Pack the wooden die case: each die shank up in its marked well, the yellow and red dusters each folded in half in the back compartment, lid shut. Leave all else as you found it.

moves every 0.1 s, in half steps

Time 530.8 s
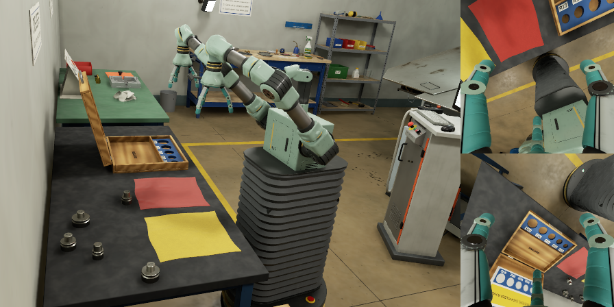C522 R447616756500600500544500410142t500418647i571541647m429541647e494584712 L487614647500600500456500590142t500582647i571459647m429459647e547578616

R503496499 L504498500
hold
R503498502
R504500505503500499500 L504498497
R505502512504500500500 L504498497
R505502516507500499500
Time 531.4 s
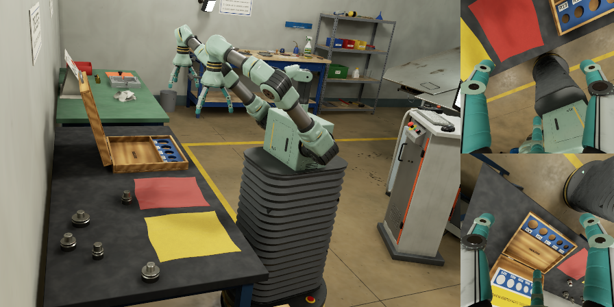C522 R447616757500600501544501410142t500418647i571541647m429541647e494584712 L487614647500600500456500590142t500582647i571459647m429459647e547578617

R505504524510502499500
R506504531513502498500
R507506536515502497500e476528503
R507504541517502498500e473532503
R509506546518500496500e470536504
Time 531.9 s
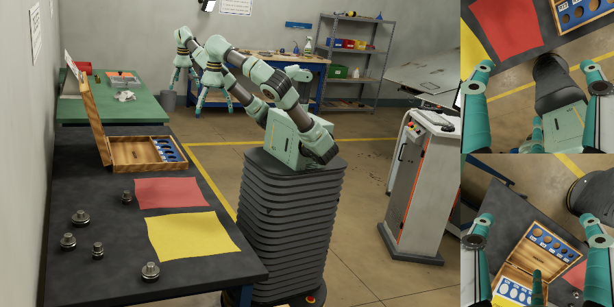C522 R448618764502599510543509410142t500418647i571541647m429541647e491588712 L487614647500600500456500590142t500582647i571459647m429459647e547578617

R509504551521500496500e470538504
R511502554524500493500e469540506
R514498558529500493500e468544505
R516496562532500492500e468548505
R518492563534498492500e466554504
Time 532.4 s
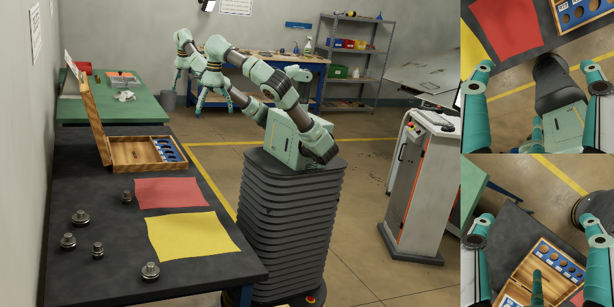C522 R449618776506596528544523413142t500418647i571541647m429541647e485595713 L487614647500600500456500590142t500582647i571459647m429459647e547578617

R521486562538498489500e463558505
R521480562540498486500e464562507
R522472560543498485500e466562508
R522466556546496482500e466568508
R522458551550496480500e466574508
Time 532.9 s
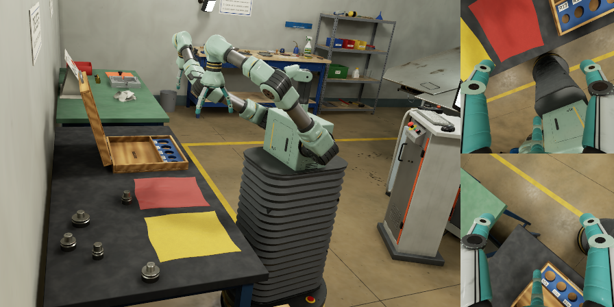C522 R453614790514583554549542423142t500418647i571541647m429541647e479606714 L487614647500600500456500590142t500582647i571459647m429459647e547578617

R521450544552494476500e466580511
R518440533556494474500e468584512
R515432522559492471500e469590515
R509424509561492468500e474594513
R503418495564490463500e476594514
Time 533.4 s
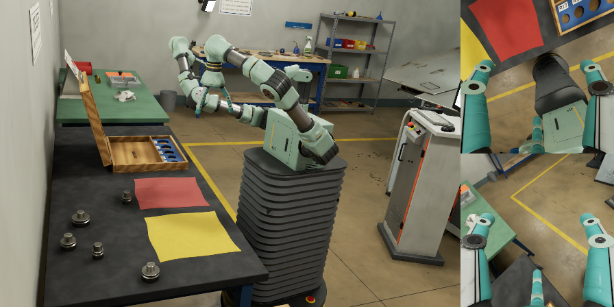C522 R456601796523552582561558446142t500418647i571541647m429541647e472622716 L487614647500600500456500590142t500582647i571459647m429459647e547578617

R493416476566490459500e480596516
R484414455570490456500e483602518
R473418433574490454500e486608522
R463422411576492450500e492608523
R454432390580494446500e496614532
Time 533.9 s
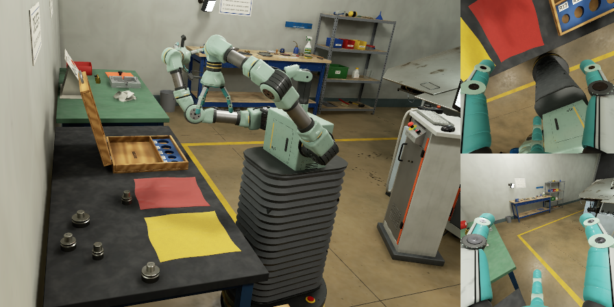C522 R451583786525500597582554479142t500418647i571541647m429541647e469642719 L487614647500600500456500590142t500582647i571459647m429459647e547578617

R449448369586500447500e503622540
R460470361596510455500e510634565
R491494376604524478500e517634592
R539510414608534507500e525622624
R580514455604536535500e530592640
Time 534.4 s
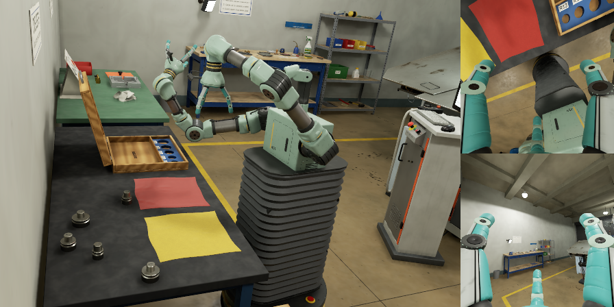C522 R448578762531436570590544500142t500418647i571541647m429541647e471667733 L487614647500600500456500590142t500582647i571459647m429459647e547578617

R610510483601532549500e531562641
R621504492601528554500e534538633
R621502487604526548500e536522625
R611502477607526541500e538508622
R599504466611526532500e539496615
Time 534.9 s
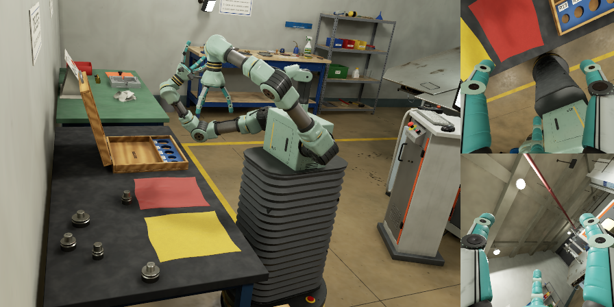C522 R470579757563423510573563524142t500418647i571541647m429541647e478677760 L488614647500600500456500590142t500582647i571459647m429459647e547578616

R583508454615528520500e543486616
R563512444618532506500e544478609
R540514433618538493500e546468606
R509516427616546480500e543452599
R477514426607556472500e543442592
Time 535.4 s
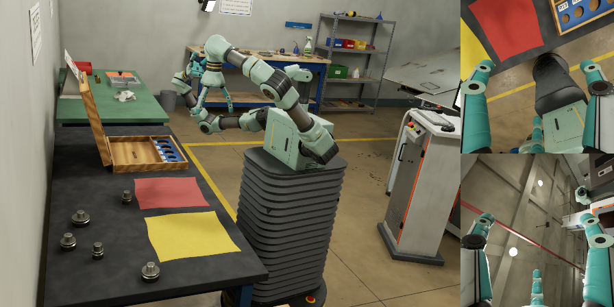C522 R479583743557444440582532547142t500418647i571541647m429541647e486673782 L488614647500600500456500590142t500582647i571459647m429459647e547578616

R448512430595566468500e534430578
R422510431584574469500e528420566
R405512431575574473500e520416550
R408524431568564481500e514414537
R425540429563548485500e504424521
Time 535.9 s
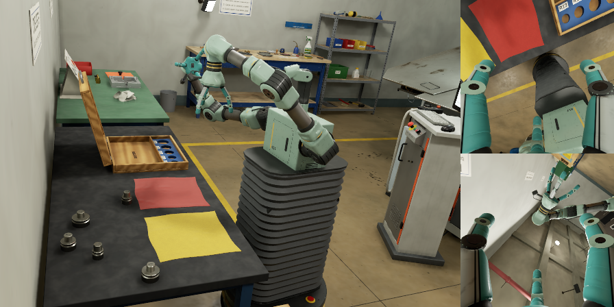C522 R462588727512484402599497513142t500418647i571541647m429541647e491657795 L488614647500600500456500590142t500582647i571459647m429459647e547578616

R450560429563532485500e498438508
R473578430564522480500e496450503
R488592436563514478500e494454499
R499600444564512476500e496458500
R503604458563510473500e496460500
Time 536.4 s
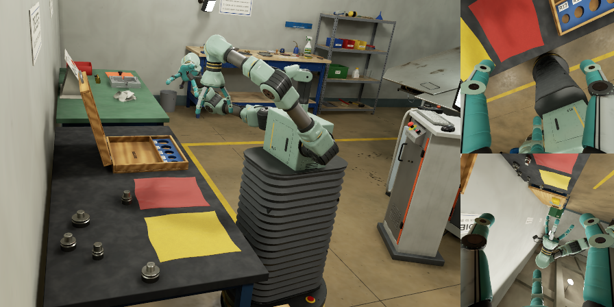C522 R456606714500526404598482495142t500418647i571541647m429541647e491647796 L487614647500600500456500590142t500582647i571459647m429459647e547578616

R506604469561512472500e498464499 Le495502502
R505602482558516473500e499466497
R507600492558518475500e503470502
R507596504557520477500e503472502
R507590513554522477500e501470498
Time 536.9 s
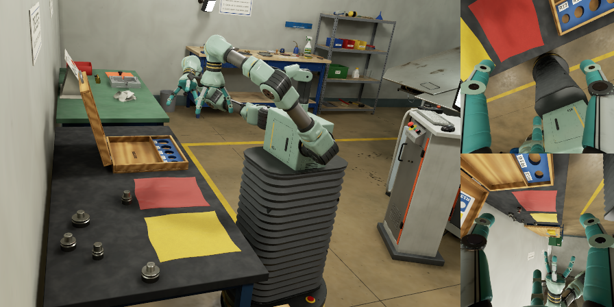C522 R456628712498562422592471474142t500418647i571541647m429541647e492640796 L487614647500600500456500590142t500582647i571459647m429459647e546578616

R507584520551522478500e501472498
R506580526548524479500e505476503
R508574532546526482500e505478503
R507568536544526483500e507476504
R510562540543526485500e505482503
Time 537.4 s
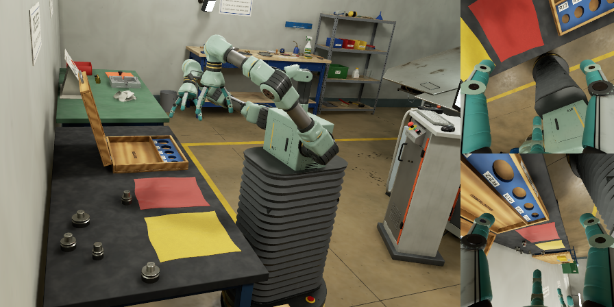C522 R457645719497584446581471450142t500418647i571541647m429541647e493635797 L487614647500600500456500590142t500582647i571459647m429459647e547578616

R509556542540526486500e505482503
R511552543537526486500e505484503
R510548544535526487500e507484504
R511544543534526489500e507484504
R511540543530526491500e507488504
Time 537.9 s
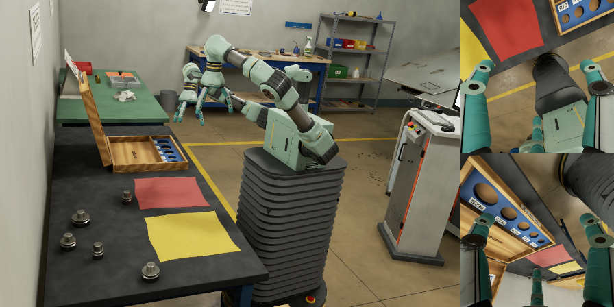C522 R458656729497595469568479430142t500418647i571541647m429541647e495632799 L487614647500600500456500590142t500582647i571459647m429459647e547578616

R512534541527524492500e505490503
R513530539524522493500e505490503
R512528536524520493500e505488503
R513524535522520494500
R512522532521518496500
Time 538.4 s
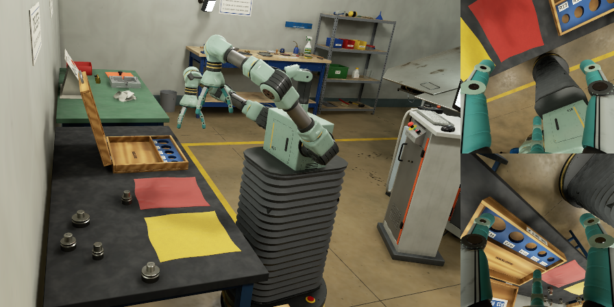C522 R460663737498599486556489418142t500418647i571541647m429541647e496630800 L487614647500600500456500590142t500582647i571459647m429459647e547578616

R511518529518516496500
R510516526515516497500
R510512524513514498500e505492503
R510510519513512498500
R509508517511510497500
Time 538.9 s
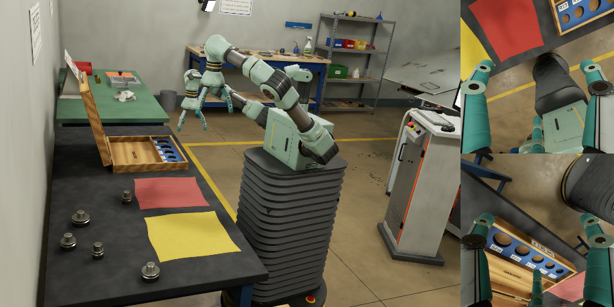C522 R461666742499600496547497412142t500418647i571541647m429541647e498629801 L487614647500600500456500590142t500582647i571459647m429459647e547578616

R507506513508508498500
R506504510505506498500
R503502506504504500500
hold
R504496500
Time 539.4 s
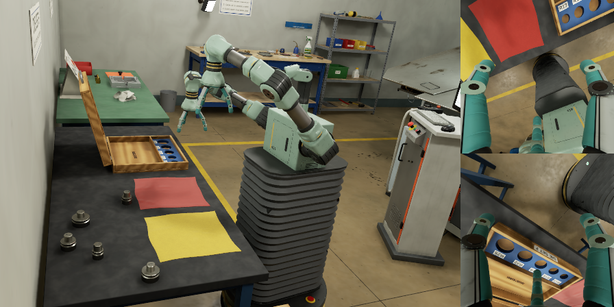C522 R462667744500600500544500410142t500418647i571541647m429541647e498629801 L487614647500600500456500590142t500582647i571459647m429459647e547578616

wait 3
R503498499
hold
B501501498
B503504490
B506509479
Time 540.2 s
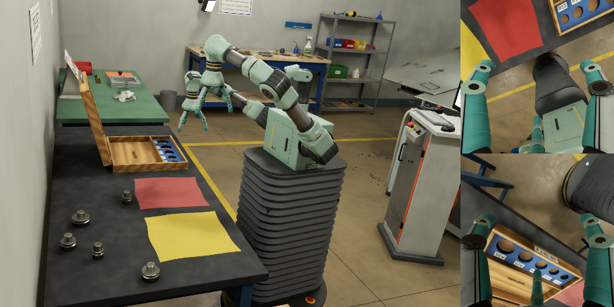C522 R463667746500600500542500409142t500418647i571541647m429541647e499629801 L487614648500600500458500591142t500582647i571459647m429459647e546578616

B509514467
B512518456
B515521446
B518525437
B521528429
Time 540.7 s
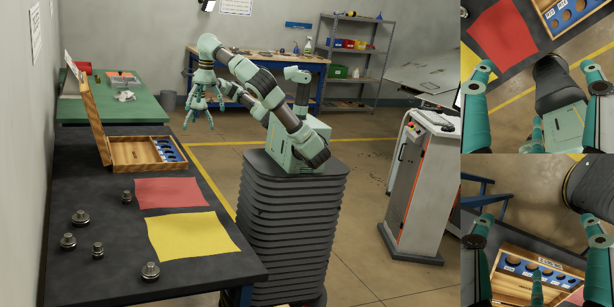C522 R472667755500600500526500403142t500418647i571541647m429541647e516629804 L478614655500600500474500597142t500582647i571459647m429459647e532578613

B523531423
B524532419
B525533416
B525533415
B525533415
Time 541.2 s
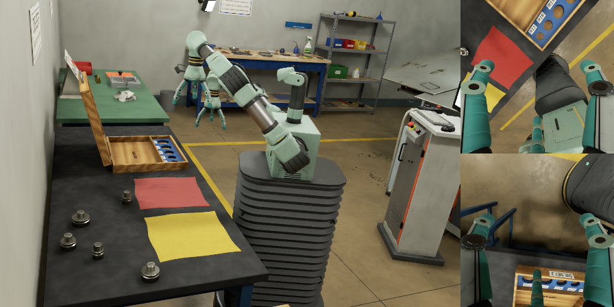C522 R490667767500600500497500400142t500418647i571541647m429541647e546629801 L468614669500600500503500600142t500582647i571459647m429459647e508578614

B524532418
B524531421
B522529427
B519526434
B516523444
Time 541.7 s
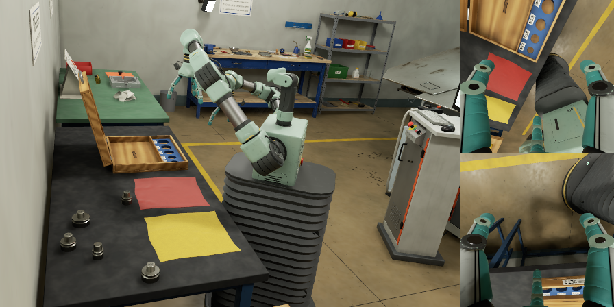C522 R509667773500600500471500404142t500418647i571541647m429541647e572629791 L461614684500600500528500596142t500582647i571459647m429459647e486578621

B513519453
B510515463
B507510474
B504505487
hold
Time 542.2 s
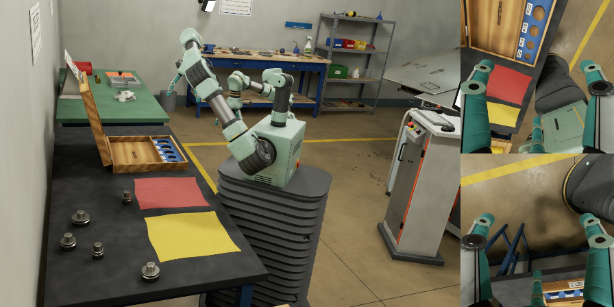C522 R516667774500600500462500407142t500418647i571541647m429541647e583629785 L461614690500600500538500593142t500582647i571459647m429459647e477578626

hold
hold
hold
hold
hold
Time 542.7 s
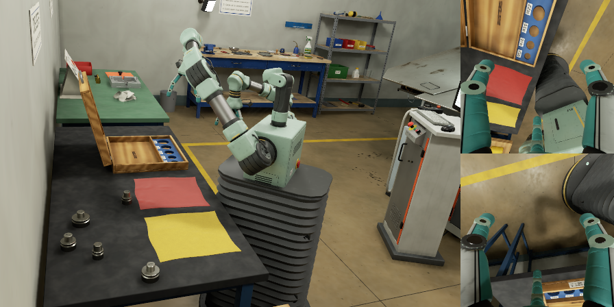C522 R516667774500600500462500407142t500418647i571541647m429541647e582629785 L461614690500600500538500593142t500582647i571459647m429459647e477578626

hold
hold
R481484480500492500500t500505500i496498500m504498500 L496508479500484500500t500495500i495503500m505503500
R458470461500482500500t500512500i490494500m510494500 L487520458500464500500t500488500i489506500m511506500
R421450433500468500500i490494500m510494500 L470538426500436500500t500488500i490506500m510506500
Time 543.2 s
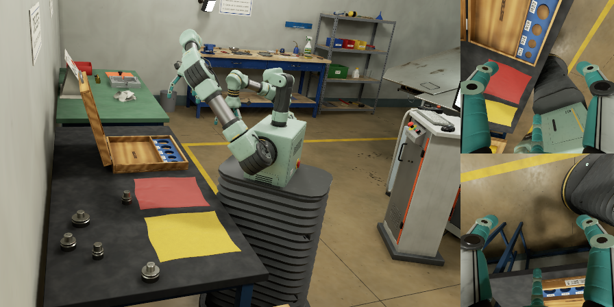C522 R513665771500600500467500406132t500426647i564537647m436537647e580627785 L460615688500600499528500596131t500574647i563463647m437463647e475579623

R399442414500458500500t500510500i491495500m509495500 L458554399500412500500t500490500i491505500m509505500
R404454417500462500500t500507500i491495500m509495500 L451564381502396501500t500494500i491506500m509506500
R427476434500472500500t500506500i491495500m509495500 L451570374503386499500t500495500i490506500m510506500
R460494462t500505500i491495500m509495500 L453570375500382500500t500495500i490505500m510505500
Rt500506500i491495500m509495500 L453570375500380500500t500494500i490505500m510505500
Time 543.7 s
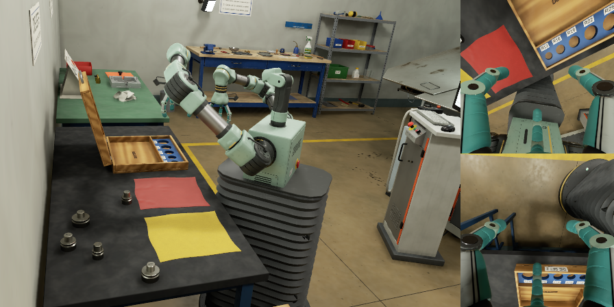C522 R497659758501600500487500401105t500437647i551530647m449530647e561619782 L450629665500600500457500590103t500563647i550471647m450471647e462586599

Rt500507500i491495500m509495500 L453570375498380499500t500493500i490506500m510506500
Rt500508500i491494500m510494500 L449570373500382500500t500492500i490506500m510506500
Rt500508500i490494500m510494500 L448572371500382500500t500491500i490506500m510506500
Rt500508500i490494500m510494500 L448572371500382500500t500491500i491505500m509505500
Rt500508500i490494500m510494500 L448572371500380500500t500491500i495503500m505503500
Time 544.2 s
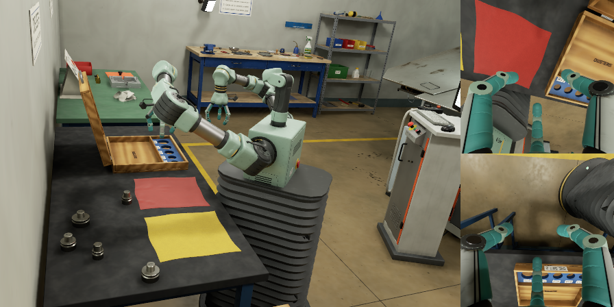C522 R497659758500600500487500401075t500449647i537521647m463521647e560619782 L440643640500600501405500531073t500551647i536479647m464479647e457597575

Rt500508500i490494500m510494500 L449572373500380500500t500491500i497502500m503502500
Rt500511500i495497500m505497500 L449572373500382500500t500497500
Rt500512500i495498500m504498500 L451570374500382500500t500492499i488507497m512507497
Ri498499499 L449572373499382497500t500496500i499500500m501500500
Rt500507498i488493496m512493496 L449570373499382497500t500495500
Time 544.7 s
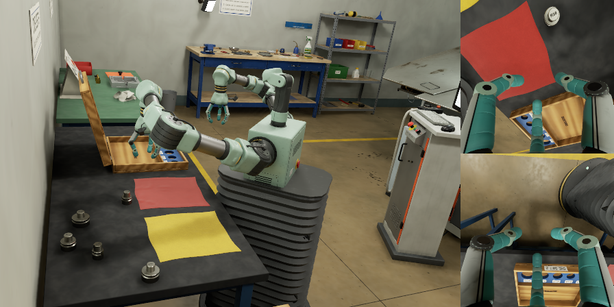C522 R497659758500600500487500401053t500464647i529517647m471517647e560619782 L430658615500600501413501451057t500541647i530483646m470483646e458611553

Rt500504500i499499500m501499500 L450570376498382499500t500498500i505497501m495497501
R501498498t500508498i492495498m508495497 L451568381500382500500
Rt500501501i505503502m495503502 L458566394499388502500t500499500
Rm496502501 L464560409500400500500
Ri505503501 L474554431498430499500
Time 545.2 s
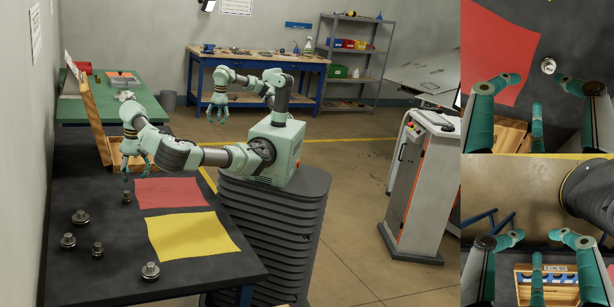C522 R497659757500600500487500401047t500468647i527515647m473515647e560619782 L421672593500600501471501404062t500539647i534480647m466480647e463624539

Rt500499500 L482548451498460499500
Rm499501500 L490534472
L496518486499494502500
hold
hold
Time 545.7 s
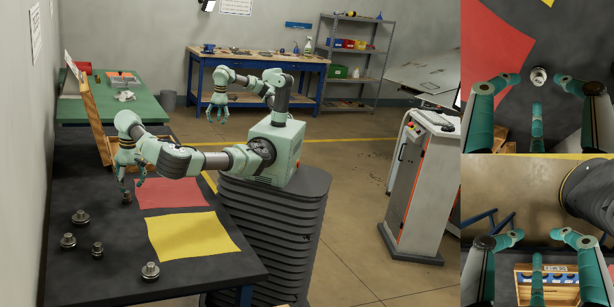C522 R497659758500600500487500401050t500467647i528516646m471517647e560619782 L419677588500600500483500401062t500539647i534480647m466480647e465628535

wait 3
R503496499 L504496500
L504494500
R504494500
R504496500
hold
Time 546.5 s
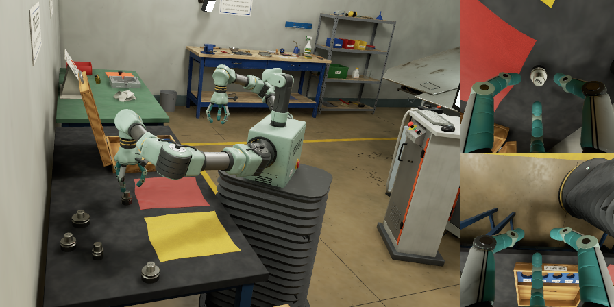C522 R497659758500600500487500401050t500467647i528516646m471517647e560619782 L419677588500600500483500402062t500539647i534480647m466480647e465628535

R503498499
hold
Lt500496500i496502500m504502500
L501506498t500488500i490506500m511506500
L499516497t500488500i490506500
L500532496t500488500i489506500m511506500
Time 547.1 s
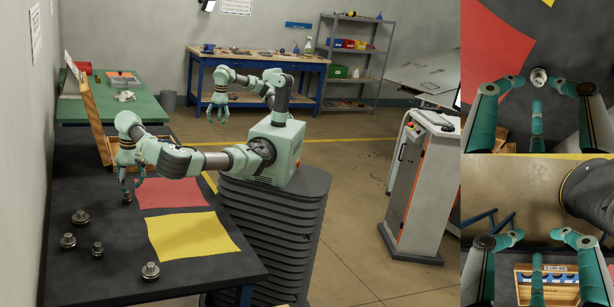C522 R497659758500600500487500401050t500467647i528516646m471517647e560619782 L419679588500600500483500402041t500528647i525485647m475485647e465628535

L500540496t500487500i489506500m511507500
L501538498t500489500i489506500m510506500
L501530498t500492497i490506496m511506496
L501518498t500499500i497502500m503502500
Lt500492497i493505496m509505496
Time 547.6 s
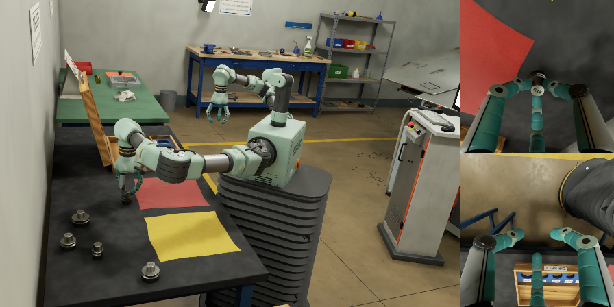C522 R497659758500600500487500401050t500467647i528516646m471517647e560619782 L419685587500600500483500402021t500519647i516491646m484490647e465631534

Lt500485493i484510491m517510490
L503500499t500477488i474515482m527516481
Lt500477488i474515482
Lt500484492i481511489m520513488
Lt500484492
Lt500482491i479513487m522514486
Lt500481490i477514485m524515484
L502494501i478513486m523515484
L503474504500502500500m523515485
L507452513500504500500t500484492i481511489m520513488
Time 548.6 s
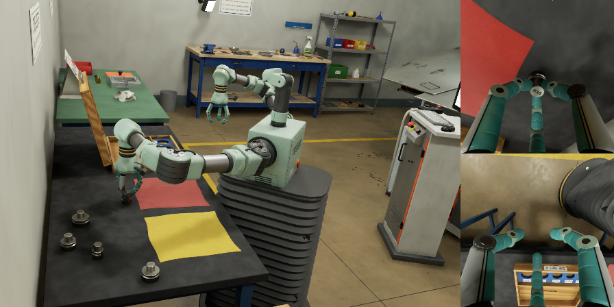C522 R497659757500600500487500401050t500467647i528516646m471517647e560619782 L419685587500600500482500402018t500516646i514491646m485491646e465632534

L516430550500512500500t500486494i484510491m517512490
L529426592500522500500t500484492i482511489m519513488
L540438634500532500500t500483491i480512488m521514486
L546458656500538500500t500482491
L551476668500540500500
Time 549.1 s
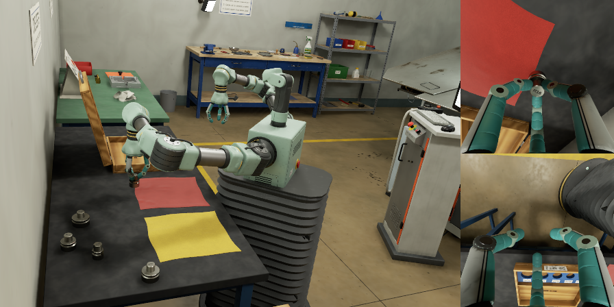C522 R497659757500600500487500401050t500467647i528516646m471517647e560619782 L423673605500600500468500405018t500517646i514491646m485491646e458625545

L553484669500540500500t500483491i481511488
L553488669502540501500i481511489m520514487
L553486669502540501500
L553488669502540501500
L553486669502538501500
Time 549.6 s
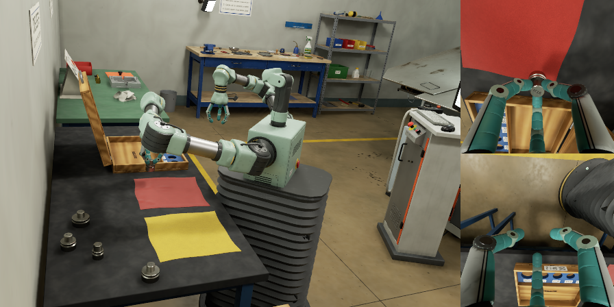C522 R497659758500600500487500401050t500467647i528516646m471517647e560619782 L432671639500600500443500418018t500517646i514491646m485491646e448621571

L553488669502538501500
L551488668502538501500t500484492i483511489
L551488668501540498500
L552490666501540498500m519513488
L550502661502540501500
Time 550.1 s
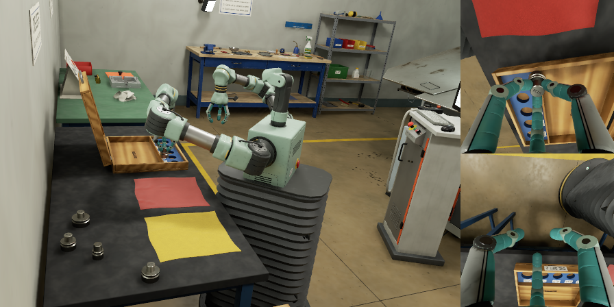C522 R497659758500600500487500401050t500467647i528516646m471517647e560619782 L442670673501600499423500436018t500517646i514491646m485491646e446617603

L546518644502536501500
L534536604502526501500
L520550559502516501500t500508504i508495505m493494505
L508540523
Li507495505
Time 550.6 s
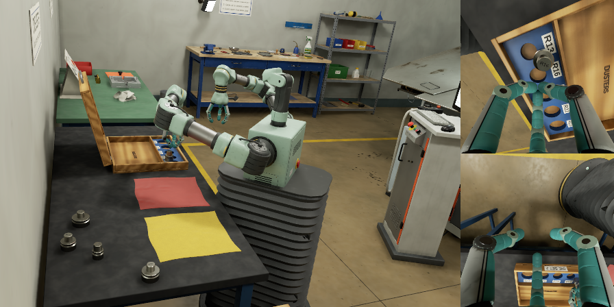C522 R497659758500600500487500401050t500467647i528516646m471517647e560619782 L448676694500600500413500450007t500513645i510495644m490495645e449621623

hold
Li501499501
Lt500502500i502499500m497499500
L500484496t500510500i509495500m490495500
L499466493t500513500i512493500m488493500
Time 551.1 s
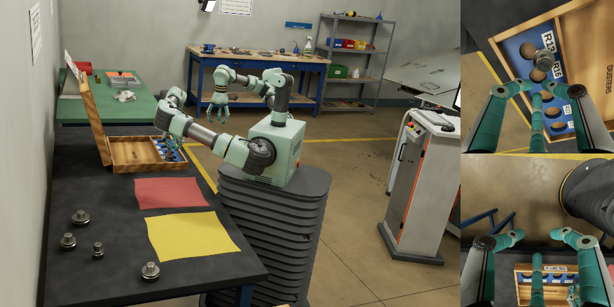C522 R497659758500600500487500401050t500467647i528516646m471517647e560619782 L448677694500600500413500451020t500518646i515491646m485491646e449621623

L494460474
L490468451
L487492438
L488516439
L490534456
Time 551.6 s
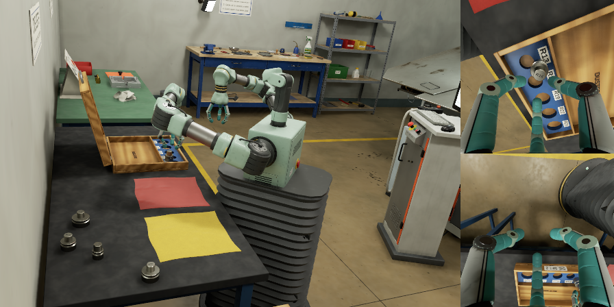C522 R497659758500600500487500401050t500467647i528516646m471517647e560619782 L446673686500600501413500450042t500529646i525485646m475485646e447619615

L496542475
L499532490
L502520497
L502506497
hold
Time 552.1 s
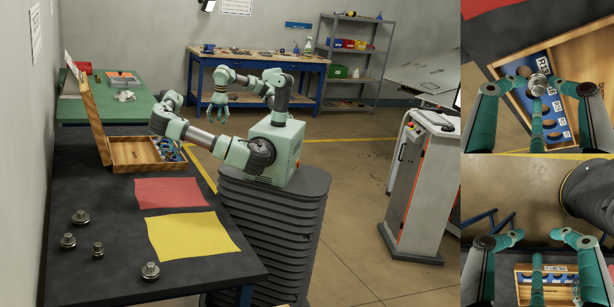C522 R497659758500600500487500401050t500467647i528516646m471517647e560619782 L445679683500600500413500450042t500529646i525485646m475485646e446623613

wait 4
L502498497
L500498496
hold
hold
hold
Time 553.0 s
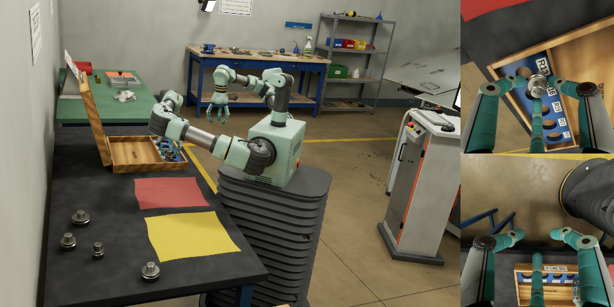C522 R497659758500600500487500401050t500467647i528516646m471517647e560619782 L445679683500600500413500450042t500529646i525485646m475485646e446623612

Lt500499500i499501500m501501500
Lt500491500i492505500m508505500
Lt500489500i490506500m510506500
Lt500489500i490506500m510506500
Lt500495498i493504497m507504497
Lt500487493i482510489m518510489
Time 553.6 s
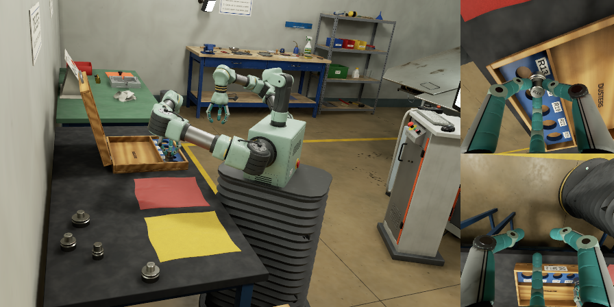C522 R497659758500600500487500401050t500467647i528516646m471517647e560619782 L445679683500600500413500450021t500518646i516491646m483490647e446623612

Lt500482489i477513484m524514483
L502496497t500481490m524514484
Li477512485m524514484
hold
Lt500482490m524515484
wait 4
L503488504
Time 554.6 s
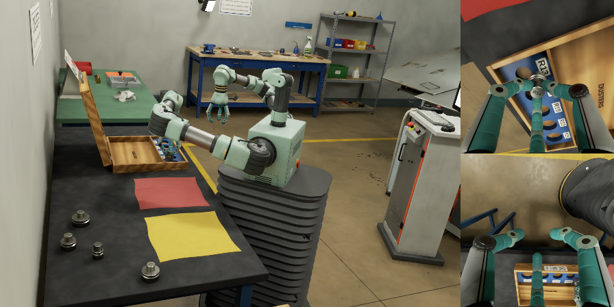C522 R497659758500600500487500401050t500467647i528516646m471517647e560619782 L445680683500600500413500450018t500516645i514492645m485491645e446623612

L505478512
L510476526
L513484542
L514494549t500480489i475513483m526517481
L512500548t500477486i472515479m530519477
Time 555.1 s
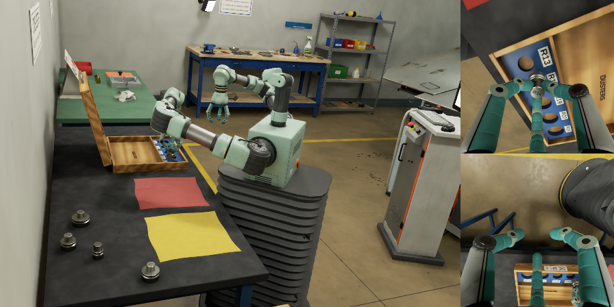C522 R497659758500600500487500401050t500467647i528516646m471517647e560619782 L446677689500600500413500450017t500516645i514492645m485491645e447621618

L509500533t500474483i469517475m533520473
L506498517i469517475
hold
hold
hold
